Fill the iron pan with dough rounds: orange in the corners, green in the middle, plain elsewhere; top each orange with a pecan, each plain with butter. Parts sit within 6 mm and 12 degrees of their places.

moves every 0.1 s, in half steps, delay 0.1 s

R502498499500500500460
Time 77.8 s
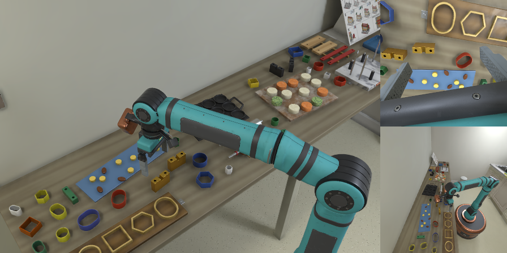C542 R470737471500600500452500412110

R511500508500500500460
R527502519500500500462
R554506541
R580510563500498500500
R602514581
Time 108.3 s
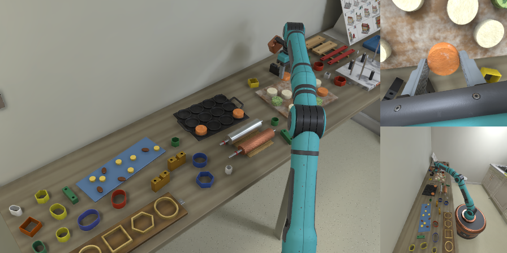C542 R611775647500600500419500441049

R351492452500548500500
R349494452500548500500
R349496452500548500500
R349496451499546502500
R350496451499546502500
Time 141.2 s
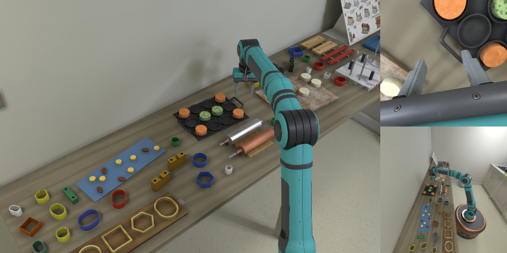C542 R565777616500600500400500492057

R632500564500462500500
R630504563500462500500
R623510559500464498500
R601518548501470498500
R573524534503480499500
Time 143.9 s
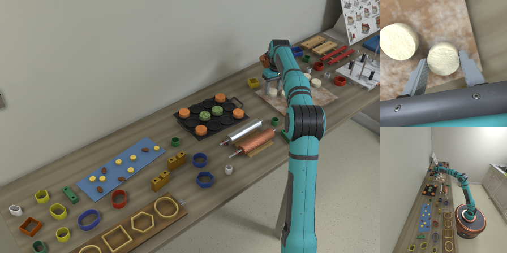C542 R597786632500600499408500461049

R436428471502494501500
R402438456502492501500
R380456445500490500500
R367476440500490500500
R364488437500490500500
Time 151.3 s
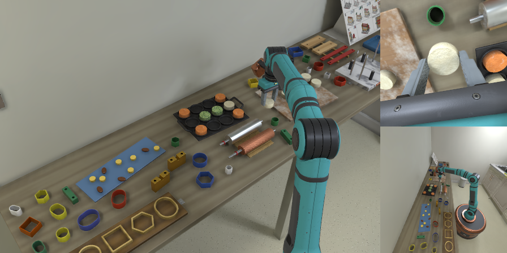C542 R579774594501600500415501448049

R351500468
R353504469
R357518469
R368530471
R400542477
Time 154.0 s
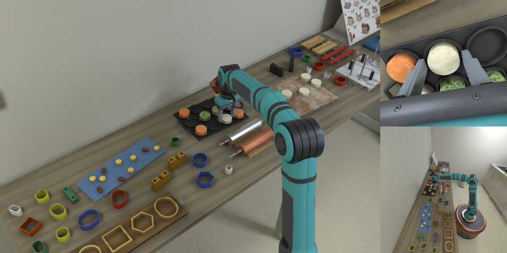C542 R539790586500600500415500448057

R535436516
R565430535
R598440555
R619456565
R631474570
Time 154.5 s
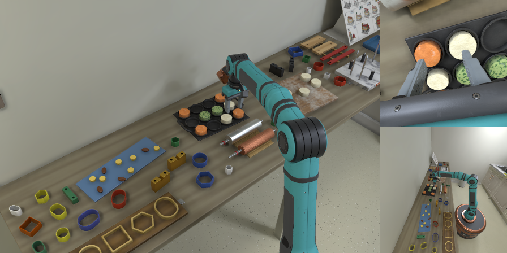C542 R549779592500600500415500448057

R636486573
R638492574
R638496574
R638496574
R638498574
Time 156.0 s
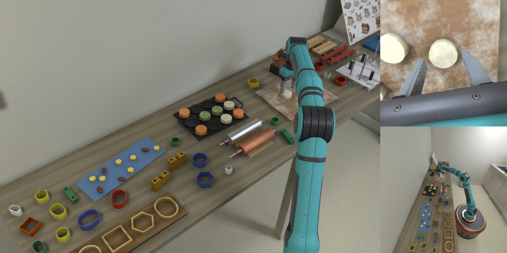C542 R614782628500600500415500448057

R501498498
hold
R499500497
R499512497
R498524499
R498530499
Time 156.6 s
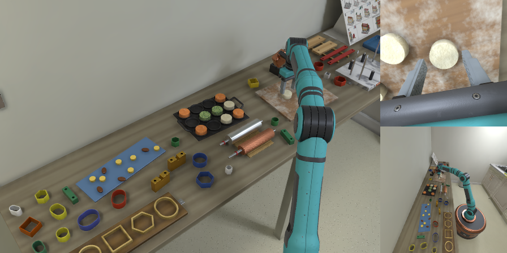C542 R614784628500600500415500448057

R500526500
R501516498
hold
hold
R499498497500500500490
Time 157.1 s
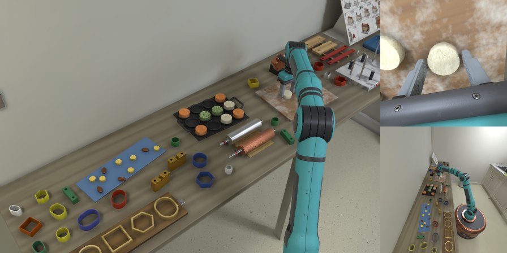C542 R614788628500600500415500448057

hold
hold
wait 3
R502476497
R499456495
R477430484500496500500
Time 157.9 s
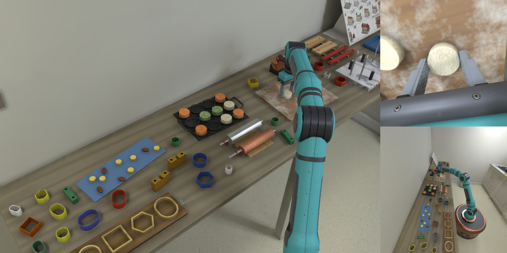C542 R614788628500600500415500448049

R449416469500492500500
R416424449500486500500
R392442435500482500500
R377466424500480500500
R371482423499478502500
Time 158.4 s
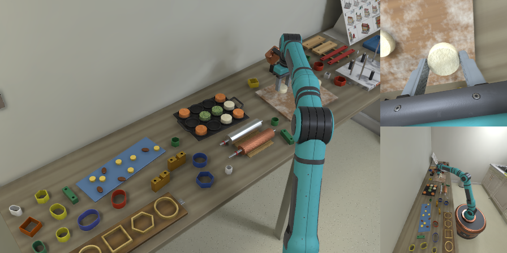C542 R604775622500600500418500443049

R369490421499478502500
R369494420499478502500
R368494421502478501500
R368496420501480501500
R369496420501480501500
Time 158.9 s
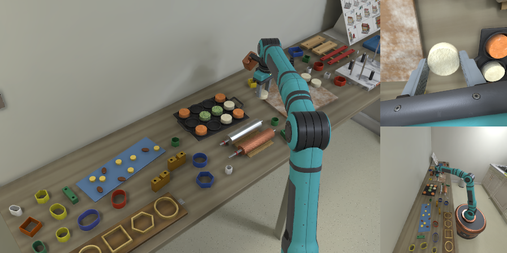C542 R578773608500600500427500432049

R368496420499480501500
R367496422499478501500
R367496421499478501500
R367502421500478500500
R370508420500478500500
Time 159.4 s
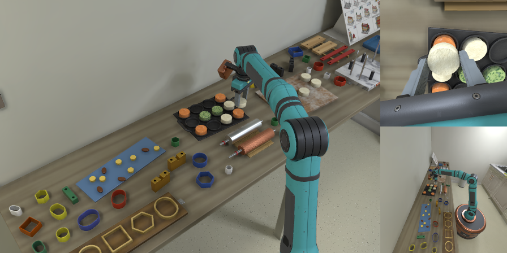C542 R549773591500600500439500421049

R375522423501480502500
R386536431500480503500
R414548446499484503500
R444552464
R473540481500494500500
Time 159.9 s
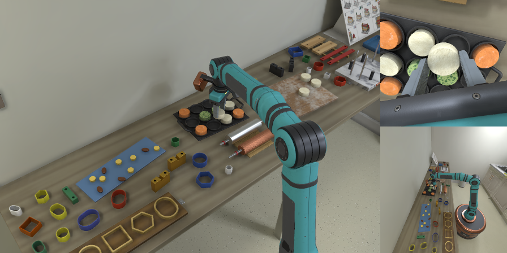C542 R528778579500600500449500414049

hold
hold
hold
hold
R501510497
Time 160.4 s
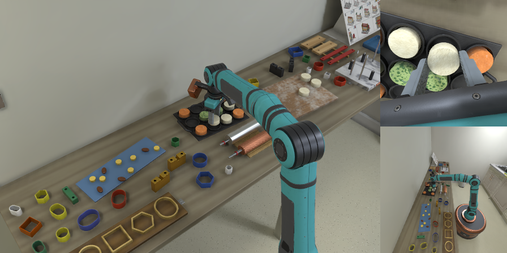C542 R525784577500600500451500413049

R501524497
R501532497
R501528497
R501520497
R501512497
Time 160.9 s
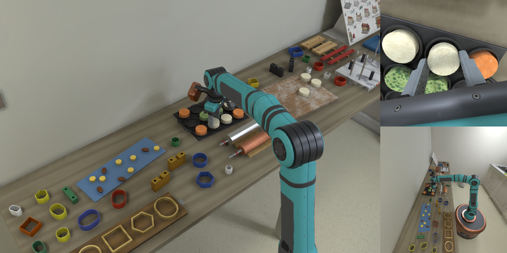C542 R525788577500600500451500413049

R501506497
R501502497501500502508
R501500497
hold
R502498499500500500500
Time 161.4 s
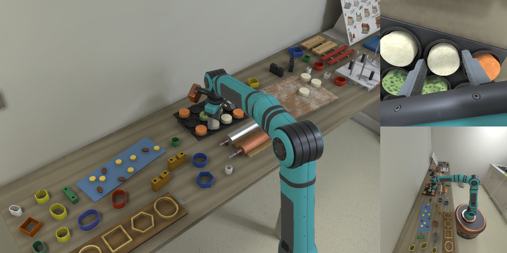C542 R525790577500600500451500413057

hold
hold
hold
R501476497
R507454501
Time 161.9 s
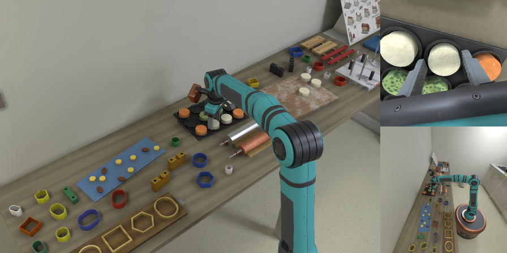C542 R525790577500600500451500413057

R536430515
R568424531
R601436549
R623454560
R636474566
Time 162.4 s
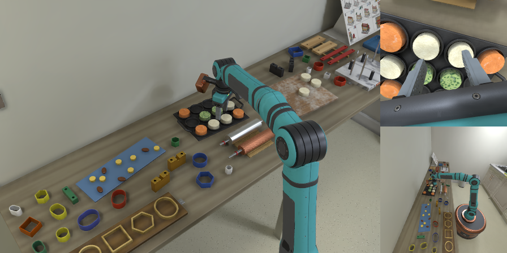C542 R538778583500600500451500413057

R641486568
R644492569
R644494569
R644496569
R644498569
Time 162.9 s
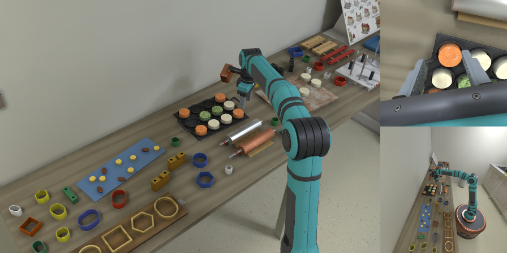C542 R565776597499600500451499413057

R644498569
R644498569
R644498569
R644498569
R644498569
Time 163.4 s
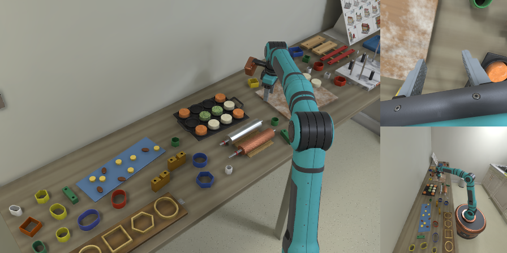C542 R593777611499600500451499413057

R644498569
R643498567
R641500568
R641508568
R634516563
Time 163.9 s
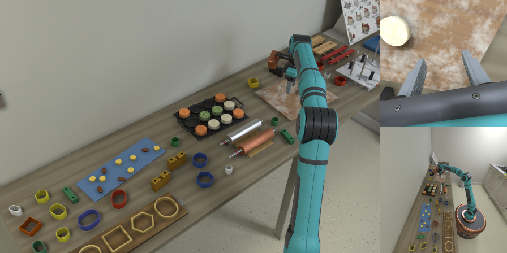C542 R621777625499600500451500413057

R609528551
R577532535
R545526519
hold
hold
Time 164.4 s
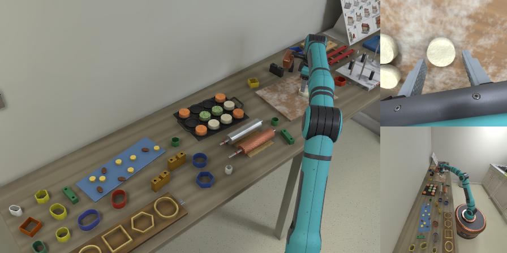C542 R636782632500600500451500413057

hold
hold
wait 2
R499512498
R499526498
R499532498
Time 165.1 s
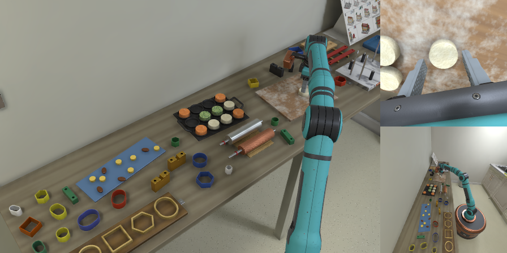C542 R636784633500600500451500413057

R502528499
hold
R501506497
hold
R501498497500500500491
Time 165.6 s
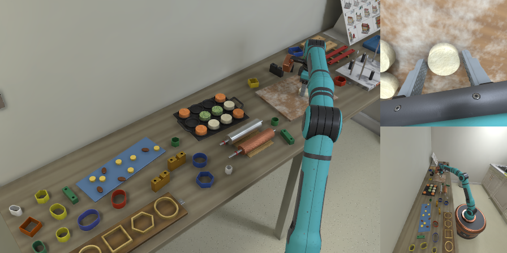C542 R636788633500600500451500413057

hold
hold
hold
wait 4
R499476498
R495454496
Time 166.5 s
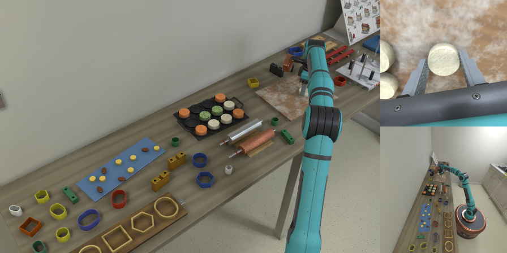C542 R636788633500600500451500413049

R472428486
R440416474
R402424460
R377442452
R364466445
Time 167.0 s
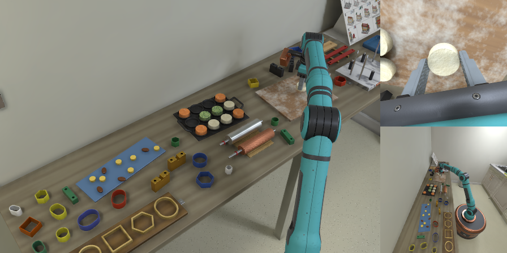C542 R629777630500600500451500413049

R356482443
R355490441
R353494442
R353494442
R353496442
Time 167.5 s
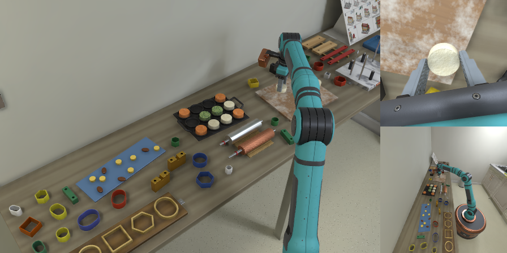C542 R601773620500600500451500413049

R352496440
R352496440
R353496442
R353496442
R353496442
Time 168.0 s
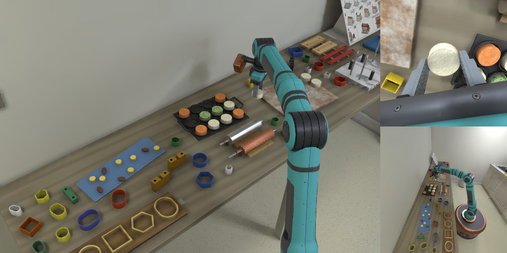C542 R572773609501600500451500413049

R353496442
R352496440
R353496442
R353496442
R353498442
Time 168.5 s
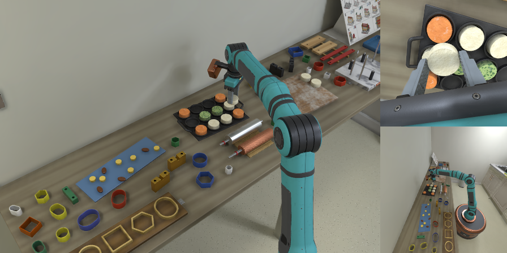C542 R541773597501600500451500413049

R353500442
R355506441
R359520443
R371536448
R403548460
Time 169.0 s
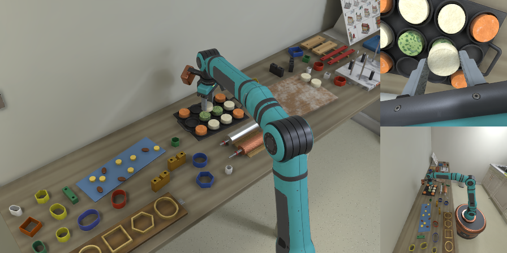C542 R512775586500600500451500413049

R437552473
R469540485
R486522492
hold
hold
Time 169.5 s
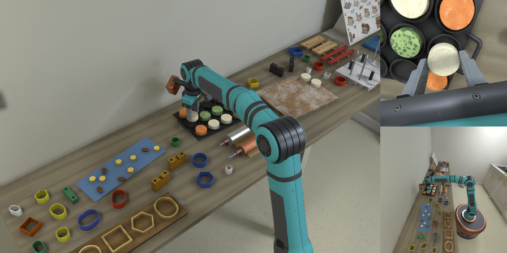C542 R501783582500600500451500413049

hold
hold
R502510499
R503524498
R503532498
R501528497
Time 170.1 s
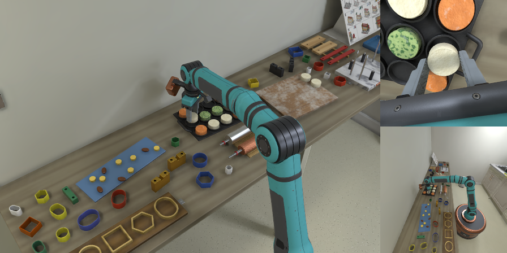C542 R501786582500600500451500413049

R501520497
R501512497
R501508497
R501502497500500500508
hold
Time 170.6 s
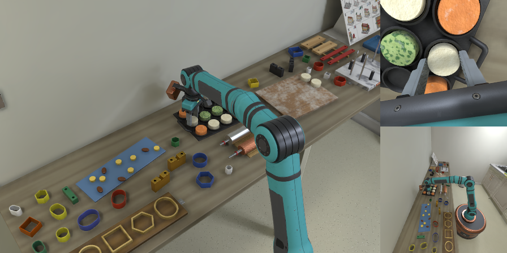C542 R502790582500600500451500413049

hold
hold
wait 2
R502478499
R507458501
R531434515
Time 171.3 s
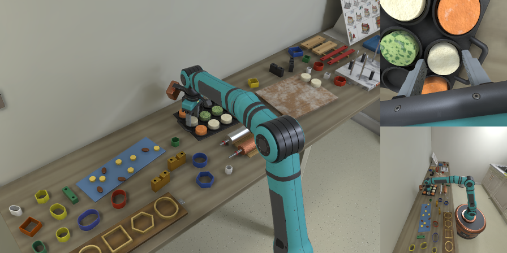C542 R502788582500600500451500413057

R560426531
R592434550
R612452561
R625470568
R628484570502500499500
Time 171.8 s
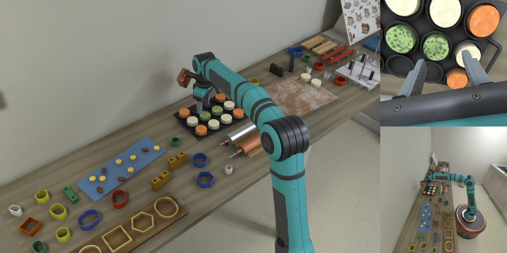C542 R518777591500600500451499413057

R631492571
R633496570
R634496572
R634496572
R632498573
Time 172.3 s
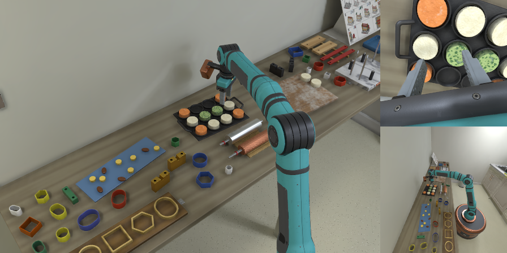C542 R544777606500600500451500413057

R632496573
R632498573
R632498573
R634496572
R634498572
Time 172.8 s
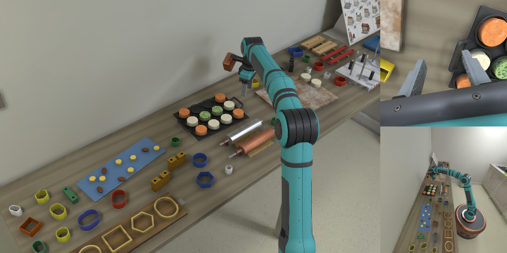C542 R569777620500600500451500413057

R634496572
R632498573
R632496573
R632496573
R634498572
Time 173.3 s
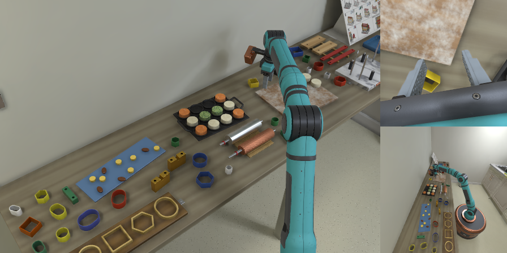C542 R592777634500600500451500413057

R634498572
R633498570
R633498570
R631500571
R631502571
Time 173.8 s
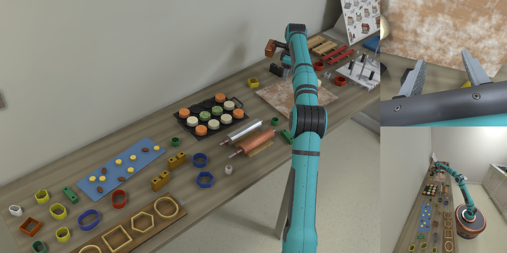C542 R618776648500600500451500413057

R630510572
R624518566
R598528553
R570532534
R538524518
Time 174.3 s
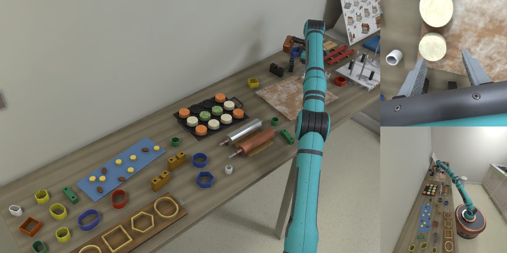C542 R643781662500600500451500413057

hold
hold
hold
hold
R501514497
R500526496
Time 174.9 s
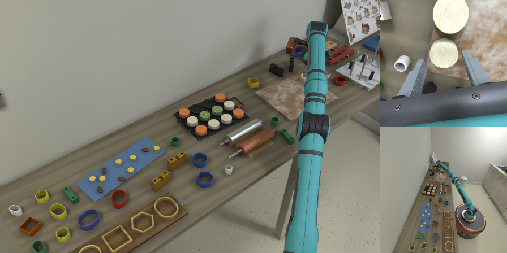C542 R645783663500600500451500413057

R500532496
R500528496
hold
hold
hold
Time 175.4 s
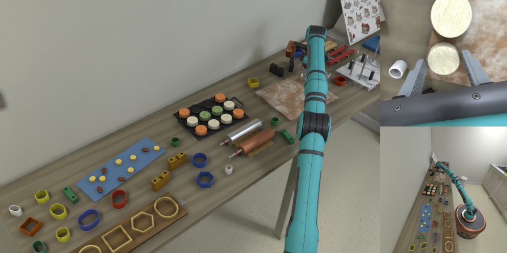C542 R645788663500600500451500413057

R501498497500500500490
hold
hold
hold
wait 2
R501478497
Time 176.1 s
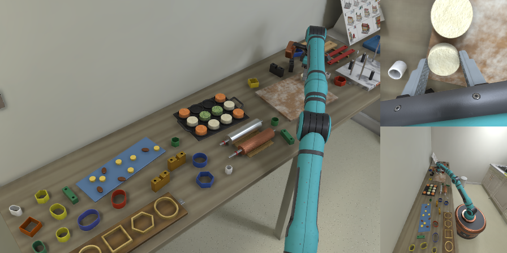C542 R645788663500600500451500413049

R495458496
R475432489501506502500
R449418478501514502500
R417424462500526500500
R393442452500534500500
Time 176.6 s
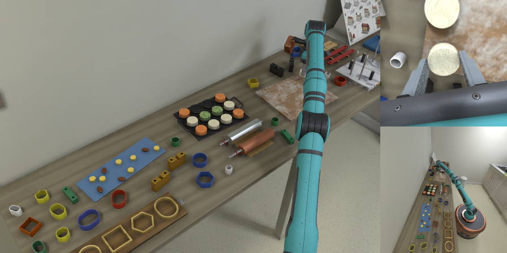C542 R640779662500600500448500415049

R373464446500540500500
R366478443500542500500
R363488443500542500500
R363494443500542500500
R363496442501542501500
